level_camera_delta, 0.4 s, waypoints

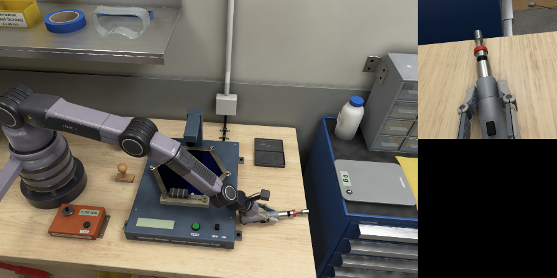R 193 863 568, 77 63 11, 14 0 -99, 27. Camera 887, 0 69 73, 100 0 0

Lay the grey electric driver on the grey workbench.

R500487499500500500524
